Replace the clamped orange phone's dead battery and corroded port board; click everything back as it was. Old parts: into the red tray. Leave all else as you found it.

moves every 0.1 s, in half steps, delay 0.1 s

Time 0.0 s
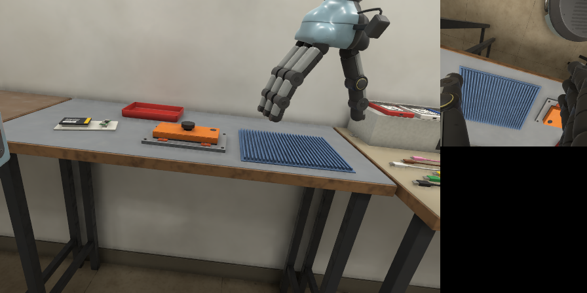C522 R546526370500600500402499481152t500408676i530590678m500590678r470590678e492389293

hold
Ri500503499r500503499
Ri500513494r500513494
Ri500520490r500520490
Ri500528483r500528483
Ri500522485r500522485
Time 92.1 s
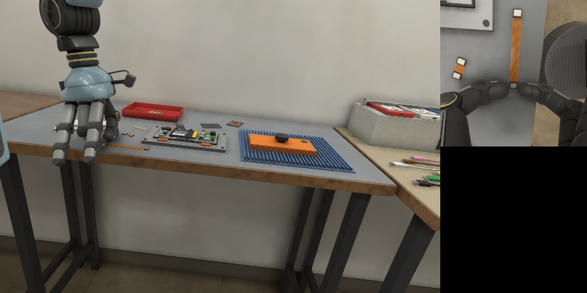C522 R437564395520598496494497400012t500481657i530622659m500516660r470625657e476404354

Rt500504501i500503497m500495500
Rm500495501
Rt500499500i500503497m500498499r500498501
Rt500500499i500500499m500497498r500494505
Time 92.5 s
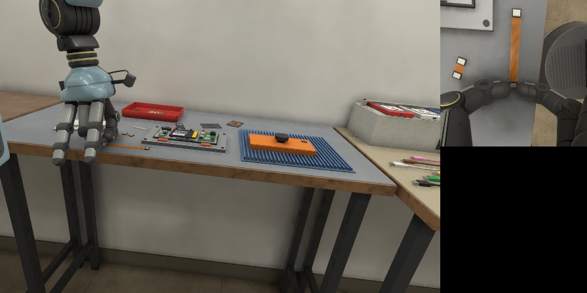C522 R437564395520598496494497400005t500484658i530621660m500513660r470625657e476403353

Ri500499501r500493506
R500502500i500498501m500498499r500494505
R500498500r500493506
R500492500i500499501r500493505
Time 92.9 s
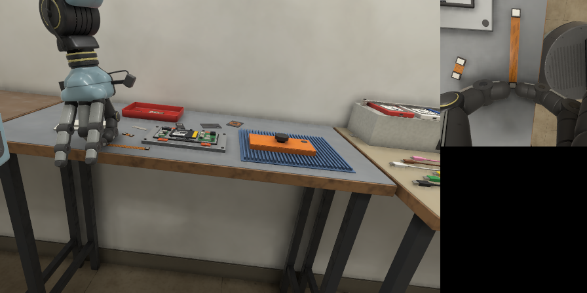C522 R437564395520598495494496400005t500483657i530618663m500512660r470618662e476404354

R500484500t500502500i500495504
R509468503i500494504m500498499r500498501
R525450513i500498501r500499501
R550444527i500499500m500497499r500499501
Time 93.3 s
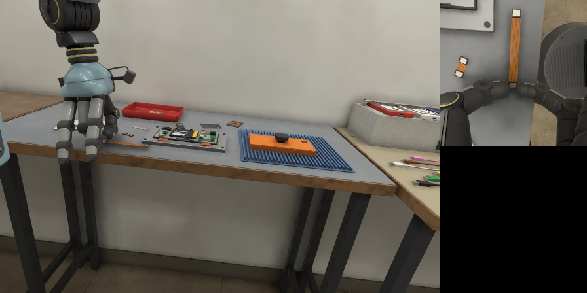C522 R437561395520598495495496400005t500484657i530614666m500512660r470612667e476401351

R573458541i500498501e533492457
R590478550e545512470
R599494554e547522484
R592500550e541524492
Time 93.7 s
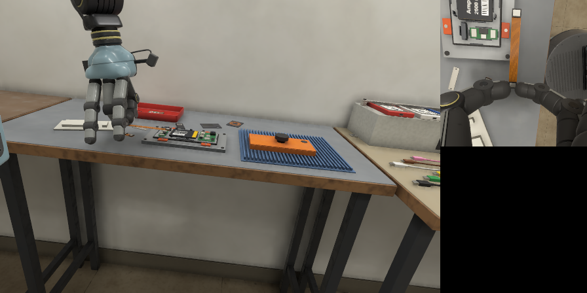C522 R450552402520598495495496400005t500484658i530611667m500512660r470611668e481399342

R577504542e532522497
R555506530e523520501
R535508519501500498500e514514504
R515510510
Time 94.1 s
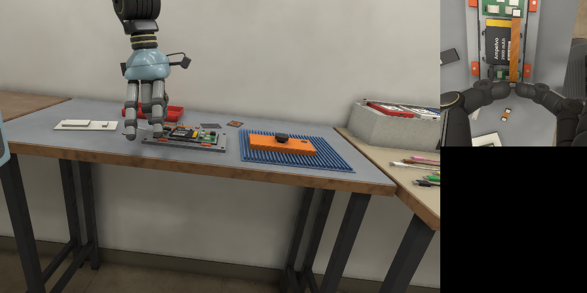C522 R466553411520598495495496400005t500484658i530611667m500512660r470611668e489404341

R506510505
hold
R499502498
hold
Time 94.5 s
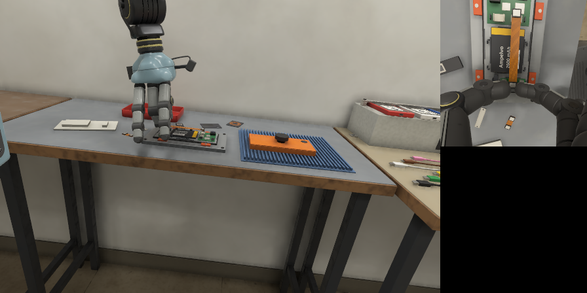C522 R468555413520598495495496400005t500484658i530611667m500512660r470611668e490405342

hold
hold
R500506500
R498514499r500500499
R498518499i500501499m500498499r500501499
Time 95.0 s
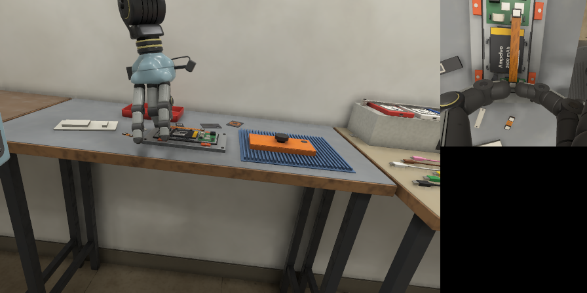C522 R468555412521598495494496400005t500484658i530611667m500512660r470611668e490405342

R498516499i500502499r500502498
R500512500r500503498
R500508500i500502499
Ri500501499r500502499
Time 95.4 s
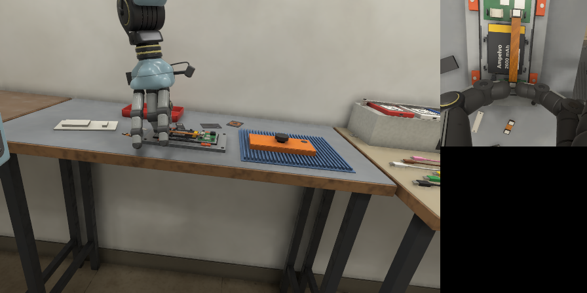C522 R467558412521598495495496400005t500484658i530612667m500512660r470612667e490407344

Ri500501499
Ri500502499r500501499
hold
hold
Rt500501500m500499500
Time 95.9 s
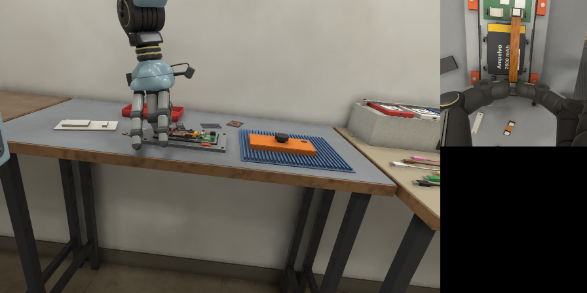C522 R467559412521598495494496400005t500484658i530615665m500512660r470614665e490407345

Rt500500499i500499500m500499500
Rt500499500m500501500r500500501
hold
Rt500498500m500502500r500499501
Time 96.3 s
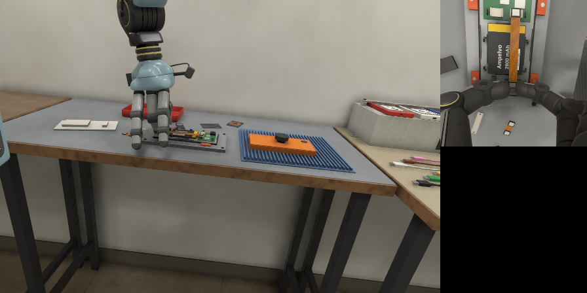C522 R467559412521598495494496400005t500484657i530614665m500512661r470615665e490407345

Rt500495500i500505496m500506500r500503497
Rt500496500i500508494r500506495
Rt500498500i500508494r500509493
hold
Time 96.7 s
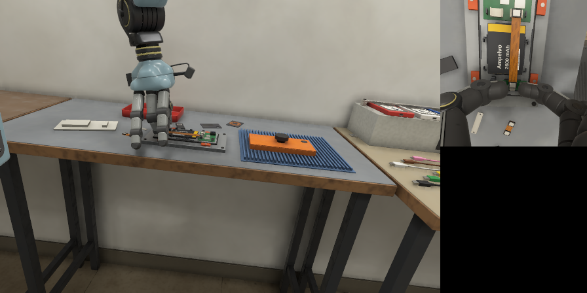C522 R467559412521598495494496400014t500480657i530620661m500517660r470619662e490407345

hold
R502498499501500512500e509496481
R503494497506500534500t500499501e527490450
R521490492510500541500e540492432
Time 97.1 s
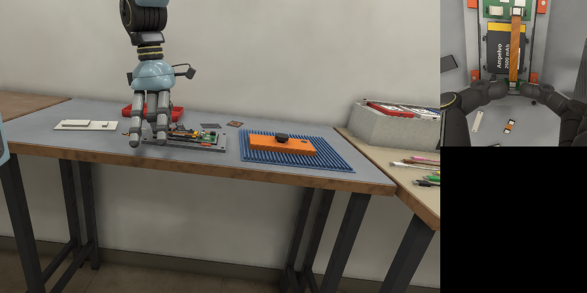C522 R467559412516599496495497400015t500480657i530623659m500518660r470623658e491407344

R543490483i500501499r500501499
R553496480i500502499
R548504479t500501500
R535512483
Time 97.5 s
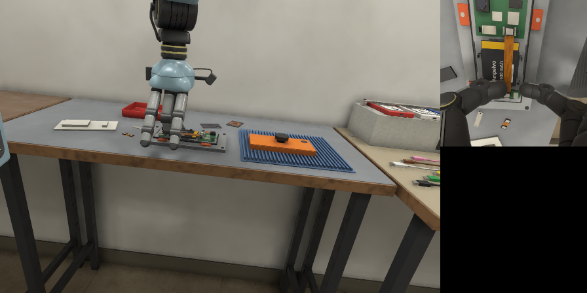C522 R475557409501600499495500400016t500479658i530624658m500518660r470624658e497406332

R518516490
R504516499
R500516500500500500500
R499516498
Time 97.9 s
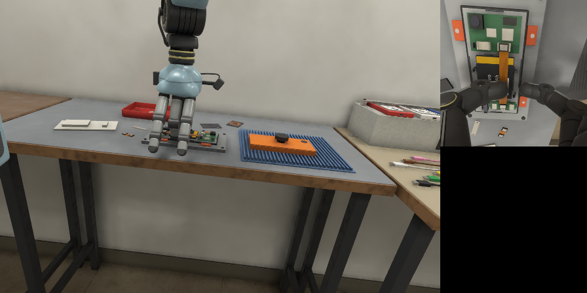C522 R478559408500600500495500400014t500481657i530624657m500518660r470624657e500407331

hold
Rt500498503
Rt500498504
hold
R501510496m500499500
R501502496t500498502m500497499
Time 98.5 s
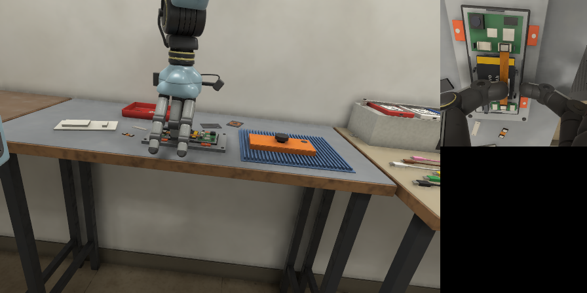C522 R478560408500600501495501400014t500481656i530624657m500518660r470624657e500407331

R501492496t500502500i500496504m500491496r500497503
R499480498t500507497i500493506m500485492r500493506
R494470502t500501501i500501499m500502501r500501499
R467470508496510495500
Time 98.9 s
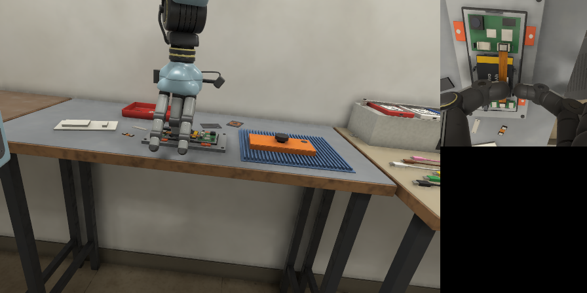C522 R478558408500600500495500400005t500482656i530621660m500510657r470622660e499406329

R436478515497518490500
R404488522496524487500e447488560
R394496521494528485500e473516564
R396504521494528485500e494540571
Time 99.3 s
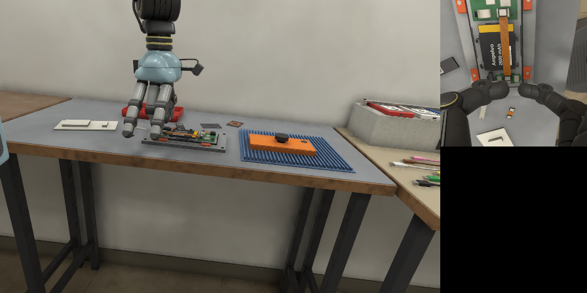C522 R467553410506600498485499401011t500482657i530625657m500516660r470625657e490401335

R399506524494526485500e489542576
R412512520494524487500e473534577
R430518517495520489500e459526573
R455524509496514493500
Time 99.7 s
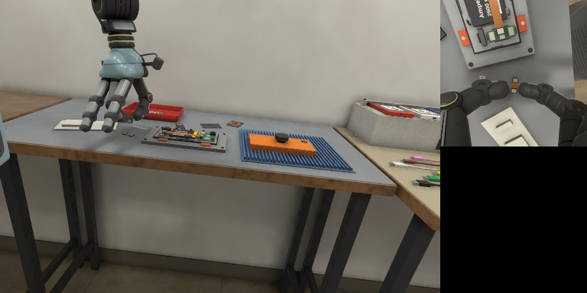C522 R446555414516598491464497407012t500481658i530625657m500517660r470625657e487408349

R476520505497508497500
R494516500
R500510500
R498506501500500500500
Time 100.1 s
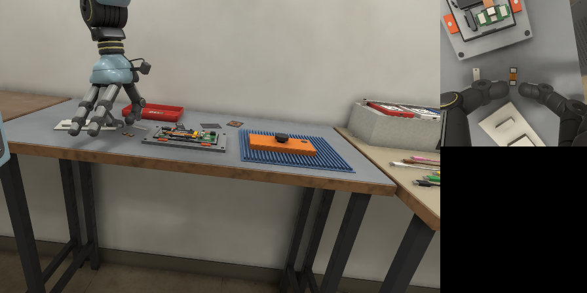C522 R442558415518598488459496409012t500481658i530625657m500517660r470625657e483412357

R500502500
hold
hold
hold
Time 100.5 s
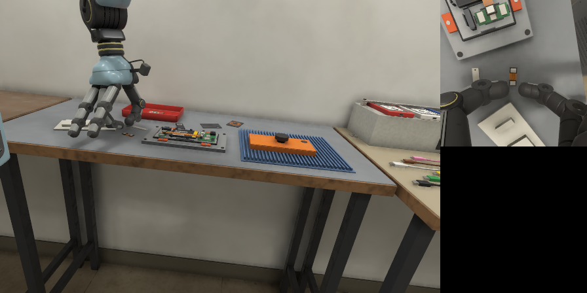C522 R441559415518598488459496409012t500481658i530625657m500517660r470625657e483412358

R500510500
R500518500
R500522500
R500520500
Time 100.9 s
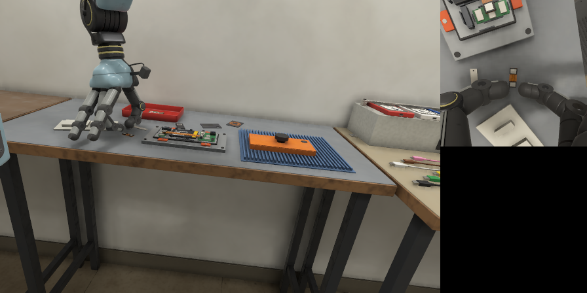C522 R441562415518598488459496409012t500481658i530625657m500517660r470625657e483413359

R499514498
R500510500
hold
Rt500499501
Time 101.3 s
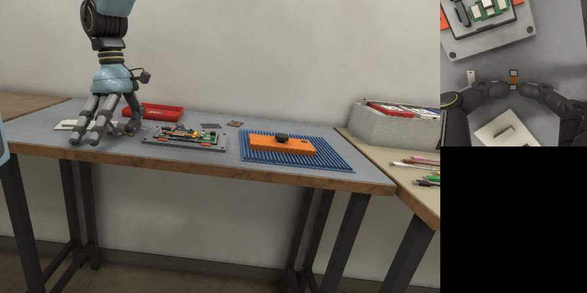C522 R441564415518598488459496409012t500482657i530625657m500517660r470625657e483415361

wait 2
Rt500502501m500497500
Rt500504501m500495500
hold
Rt500504500m500495500
Rt500503500m500495500
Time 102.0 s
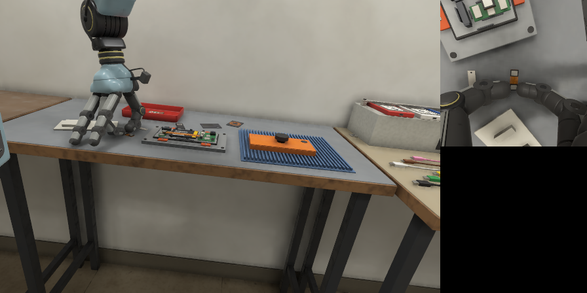C522 R442564415518598488459497409005t500484657i530625657m500513660r470625657e483415361

Rt500500499i500499501m500498499r500499501
Ri500494505m500497498r500495504
R499504498i500493506r500493506
R499502498i500493506r500493506
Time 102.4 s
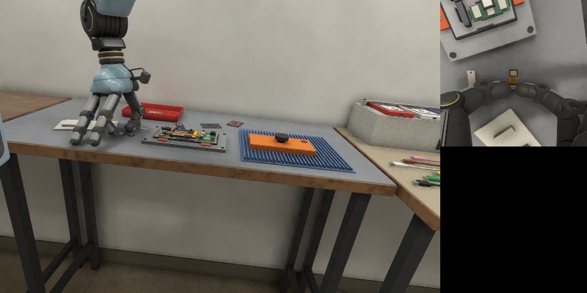C522 R441564415518598488459496409005t500484657i530622659m500512660r470622659e483415361

R500498500t500501500i500493505r500492506
R500492500
R500484500
R511470501500494500500t500502499i500497502r500493505
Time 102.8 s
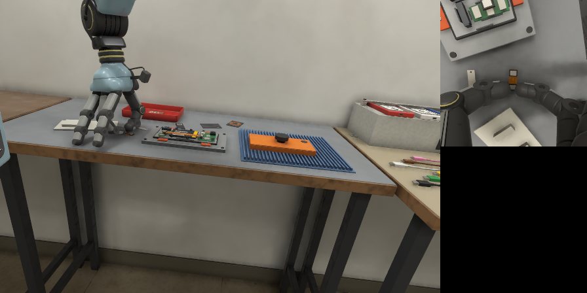C522 R441563415517598488459496409005t500484658i530614666m500512660r470617663e483415360

R530450502500488500500
R557446502500484500500
R582458503502480499500e533480442
R601478503500478500500e544494445
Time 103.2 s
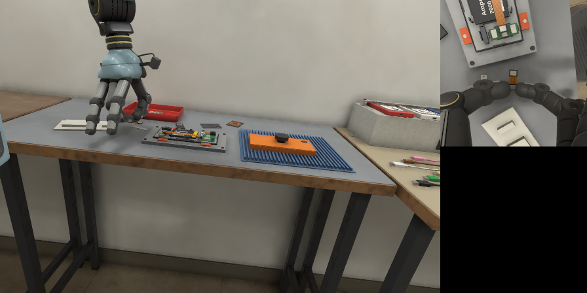C522 R449554415518598489467496406005t500484658i530612667m500512660r470611667e485410353

R609492503500478500500e548504450
R610498505499478498500e546508457
R608500505501478498500
R602502505500480500500
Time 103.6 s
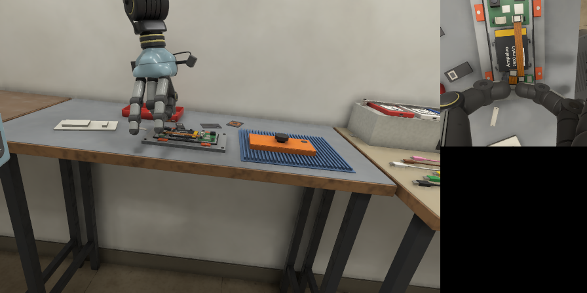C522 R470552417520598492483496402005t500484658i530611667m500512660r470611667e494410343

R586504502500484500500
R561506503501488498500
R536508502501492498500
R517508501
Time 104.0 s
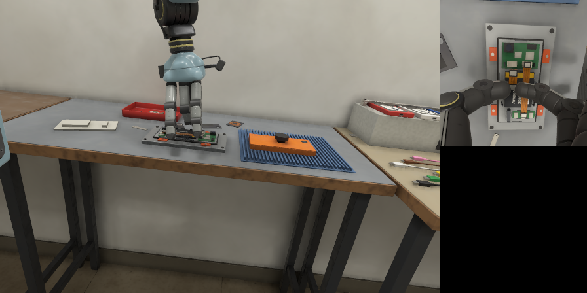C522 R486553418520598495494496400005t500484658i530611667m500512660r470611667e501412337

R508508500
R502506499
hold
hold
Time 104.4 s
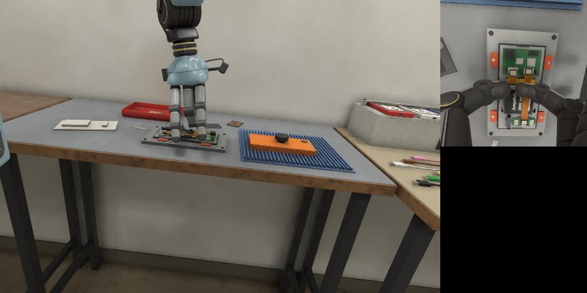C522 R488555418521598495494496400005t500484658i530611667m500512660r470611667e502413337

R500500500
hold
R500502500
R500508500m500499500r500501499
R499514498t500501500i500502499r500502499
R499516498i500503498r500504498
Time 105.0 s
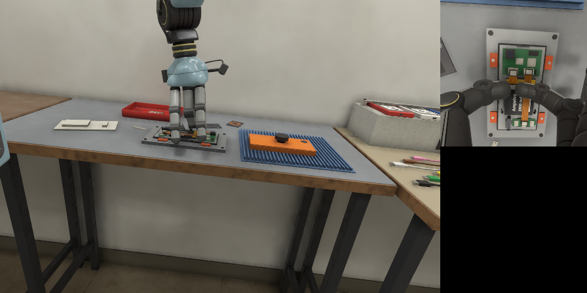C522 R488556418521598495494496400005t500484657i530611667m500512660r470611667e502413337

R498516501i500504497r500504497
R498512501i500504497r500503497
R498508501i500504497r500505496
hold
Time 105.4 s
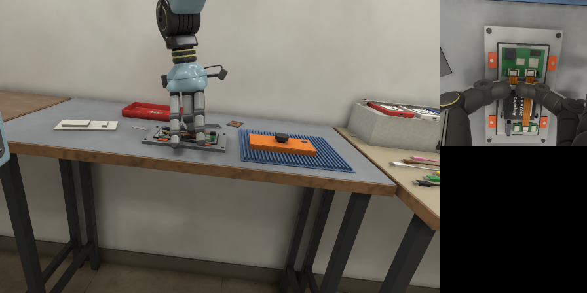C522 R488559418521598495494496400005t500484658i530616664m500512660r470613667e502415339

Ri500502498
Ri500502499r500504496
Ri500502499r500502498
hold
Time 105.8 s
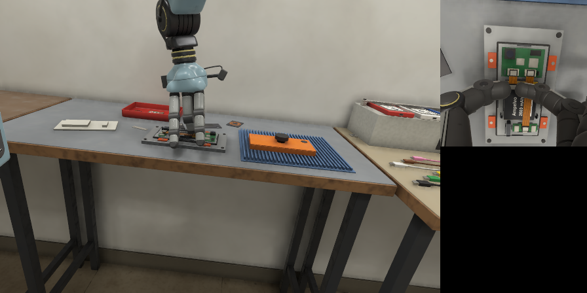C522 R488559418521598495494496400005t500484658i530619662m500512660r470620661e502415339

Rr500503498
Rt500500499i500500499m500499500r500502498
Rt500499500i500501499m500501500
Ri500502498
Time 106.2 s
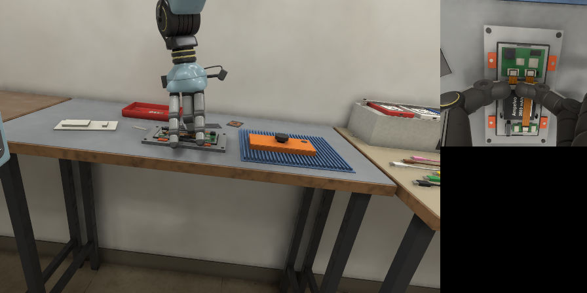C522 R488559418521598495494496400005t500484658i530618663m500512660r470619662e502415339

Rt500498500m500502500r500500501
Rt500495500i500505496m500506500r500503498
Rt500497500m500505500r500503497
Ri500505496r500503497
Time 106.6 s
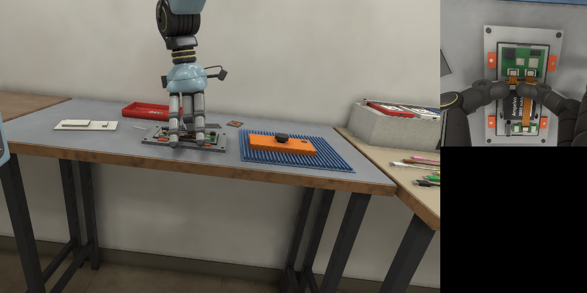C522 R488559418521598495494496400009t500482658i530618663m500514660r470621661e503415339

Ri500504496r500503497
Ri500503497
R502498499498500513500
R504490501494502535500r500505496e566548455
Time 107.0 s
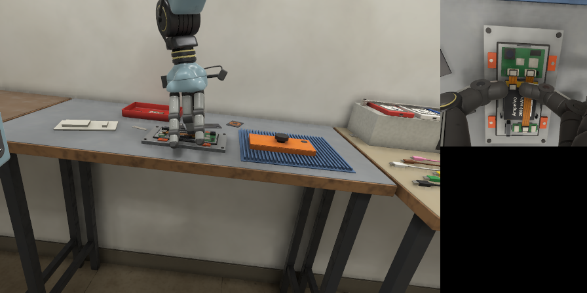C522 R487559418520598495494496400014t500480657i530624658m500518660r470620661e502415339

R511486495494502542500
R514488485
R509496481498500509500
R504502480
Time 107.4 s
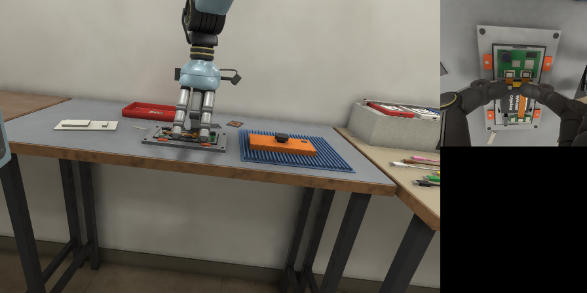C522 R489557416500600491495491401014t500480658i530624657m500518660r470624657e513422330

R506512486
R504516493
R499518498
R499518498t500499501
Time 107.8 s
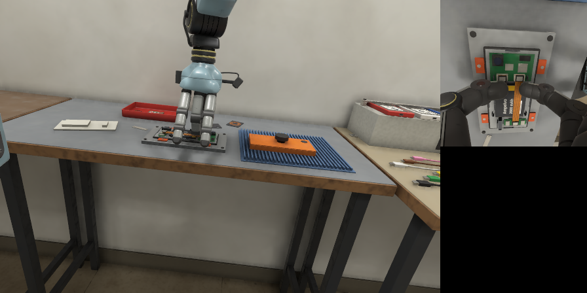C522 R490558414500600491495491401014t500481656i530624657m500518660r470625657e514422328

R499516498
Rt500498504
hold
Rt500497505
Rt500496506
R501512496t500497505m500499500
R501504496t500498503i500499501m500497499r500499501
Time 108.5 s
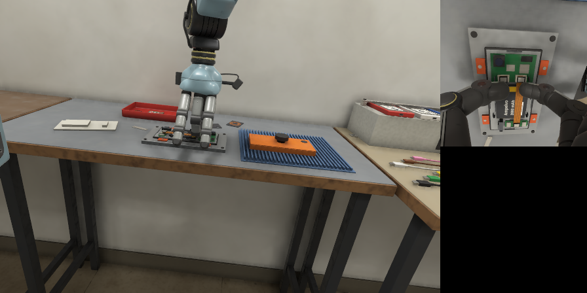C522 R490559414500600492495492400013t500482655i530624657m500518660r470625657e515423329

R501494496t500502501i500495504m500491496r500496503
R501482496t500507498i500493506m500485492r500493506
R496470499t500499501i500502499m500502501r500501499
R470470511500506500500
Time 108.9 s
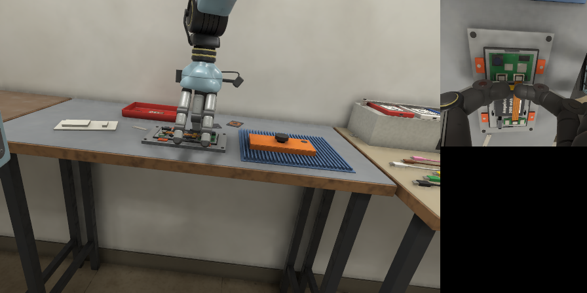C522 R490557413500600491494491401000t500484656i530620661m500508655r470620661e514422328

R442478523502512499500t500496502
R418488533504516499500
R406494534506518500500
R400498536506518500500
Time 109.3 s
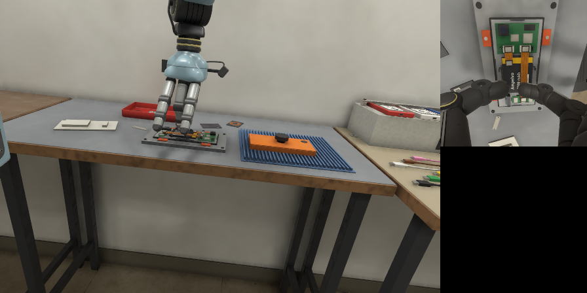C522 R478553418500600493486493401012t500481658i530624657m500516660r470624657e509418331

R401500538504518499500
R401504538504518499500e457496559
R405510537506518500500e458500556
R421518530506516500500e465504550
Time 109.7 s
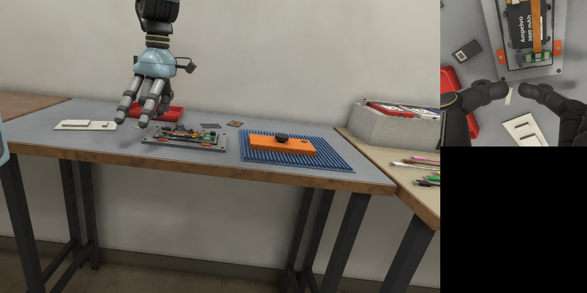C522 R458553425500600496473496404012t500481658i530624657m500517660r470624657e500415343

R442522521504512499500
R466522512502508499500
R487520506
R498514501501502502500
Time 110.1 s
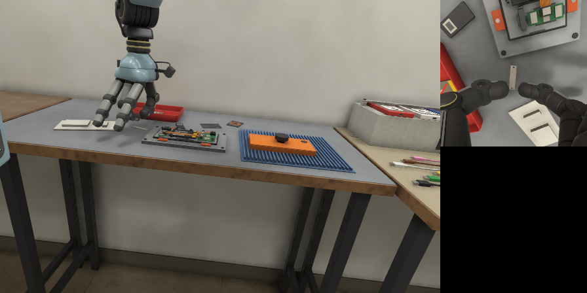C522 R447557429500600499466499406012t500481658i530624657m500517660r470624657e494416352

R500510500
hold
hold
hold
R500510500502502499500
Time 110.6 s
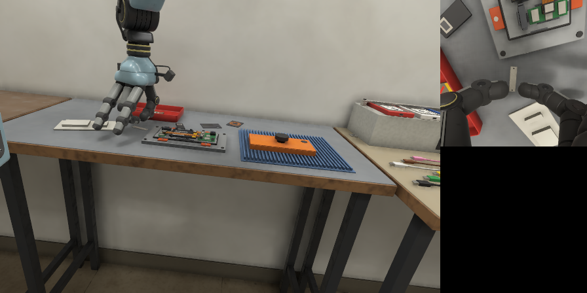C522 R447559429500600499465499406012t500481658i530624657m500517660r470624657e494418353

R500518500
R499524498502502499500
R500522500
R500516500
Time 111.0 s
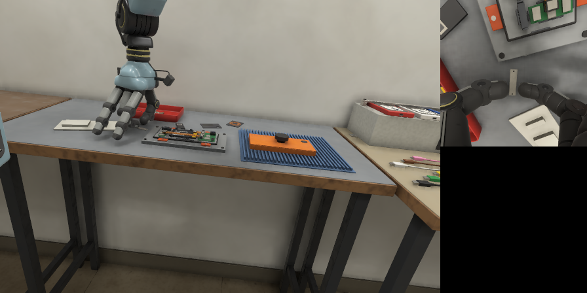C522 R447563429500600500464500407012t500481658i530624657m500517660r470624657e494418354

R500510500
hold
hold
R500502500t500504500m500497500
Rt500506500m500496500
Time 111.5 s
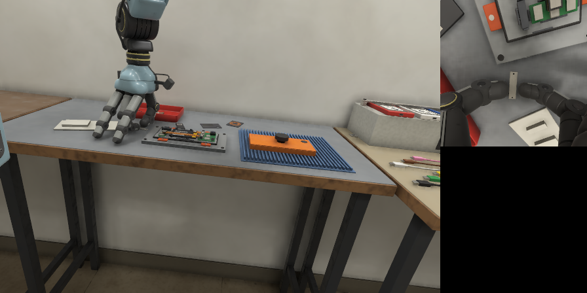C522 R447564429500600500464500407012t500481657i530624657m500516660r470624657e494419355

hold
Rm500496501
Rt500503501m500496501
Rt500499500i500499501m500499500
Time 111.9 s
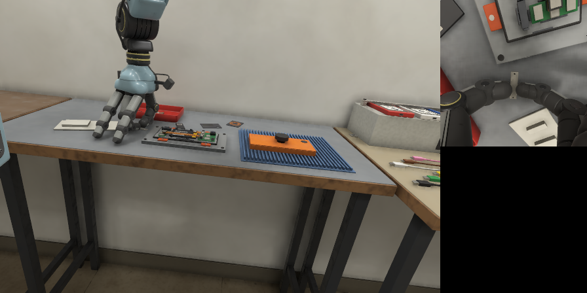C522 R447564429500600500464500407004t500486657i530624657m500513660r470624657e494419355

Rt500500499i500494505m500498498r500495504
Rt500502499i500493506m500496498r500493506
R500500500t500502499i500492506r500493506
R500498500i500493506r500492506
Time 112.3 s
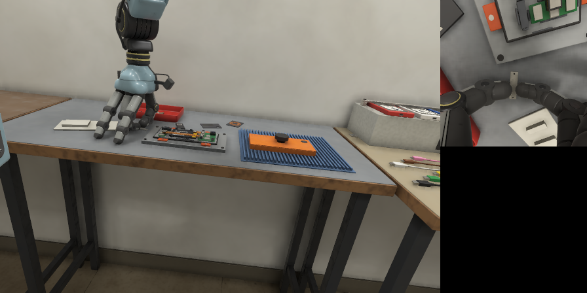C522 R447564429500600500464500407004t500485658i530620661m500513660r470621661e494419355

R500492500500502500500i500493505r500494504
R501484502500506500500
R510470499501518498500i500498502r500494504
R525452493501536498500i500497502
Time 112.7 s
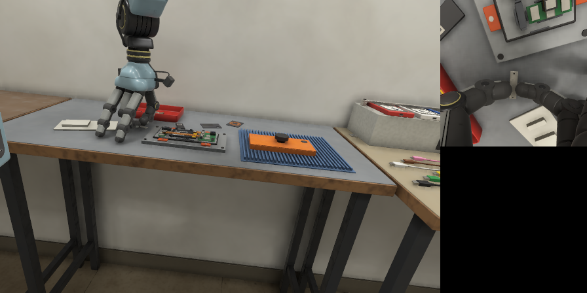C522 R447563429500600499462499407004t500485658i530614666m500512660r470614665e494419354

R544446485502550499500
R563458479500558500500i500499501
R576476473500558500500i500499501
R581488472498558501500
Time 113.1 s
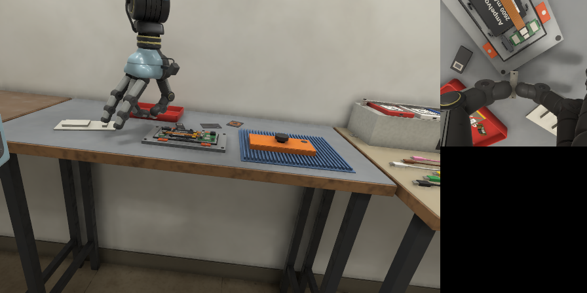C522 R457553426501600500432500427004t500485658i530613667m500512660r470611667e492410346

R583496471498558501500i500502498
R584500473500558500500i500502498
R583502471499558498500i500501499e509488468
R583498469499558498500i500498501e509488468
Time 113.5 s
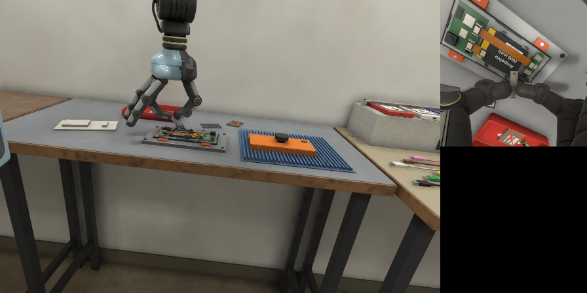C522 R474552421500600500408500460004t500485658i530613666m500512660r470611667e493405339

R577502473500556500500e507492475
R570504477500550500500
R555506482500540500500
R536508487499526498500
